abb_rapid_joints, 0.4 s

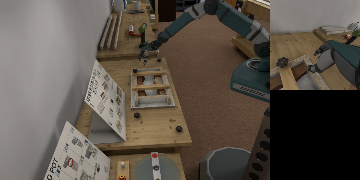R joints -11 51 81 4 32, 763 171 89, 12 35 -93, 97 -24 4, 28, tips 15 17 125, 15 77 125, 6 44 74. Torso joints 714. Base. Camera -182 1160 732, 61 -58 -54, -72 -69 -7
MoveAbsJ [-11.3,51.0,81.1,3.9,32.3], vmax, fine, tool0;
g_MoveTo 27.8;
Set_thumb [15.3,17.4,124.7];
Set_index [15.2,76.5,125.4];
Set_middle [6.3,43.8,74.1];
Set_torso [713.8];
Set_base [0.0,0.0,0.0];

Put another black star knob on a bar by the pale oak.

MoveAbsJ [-3.7,54.7,75.1,8.9,20.8], vmax, fine, tool0;
g_MoveTo 28.1;
Set_thumb [15.3,17.1,124.7];
Set_index [15.2,76.7,125.4];
Set_middle [6.3,44.0,74.0];
